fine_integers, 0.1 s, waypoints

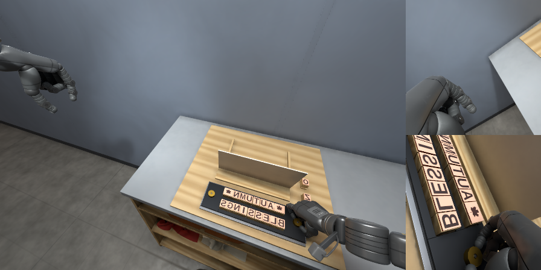R 322 -284 887, 5 -9 -99, 89 45 0, 11, tips 18 28 107, 17 67 108, 6 43 74, -10 40 66, -21 39 59. L 387 400 1274, 0 0 -100, -98 17 0, 25, tips 15 -19 124, 15 -75 126, 7 -43 74, -10 -40 66, -22 -40 59. Base. Head 7 42. Camera 73 11 1488, 73 9 -67, 12 -99 0
32223,-28418,88652,15992,25994,-787,1141,1756,2842,10657,1723,6653,10805,621,4315,7416,-995,3966,6649,-2117,3902,5944,38677,40028,127379,-20194,24057,-21,2495,1514,-1927,12432,1499,-7499,12566,653,-4345,7413,-954,-4029,6557,-2153,-3961,5914,0,0,0,1203,7386

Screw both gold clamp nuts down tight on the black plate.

32152,-28428,88693,16085,25918,-764,886,1778,2860,10636,1828,6111,10605,620,4329,7331,-1000,3989,6496,-2155,3997,5816,38632,40005,127399,-20119,24111,-72,2532,1449,-1887,12504,1497,-7503,12564,585,-4312,7331,-955,-4029,6562,-2136,-3963,5924,-10,-26,-2,1152,7390
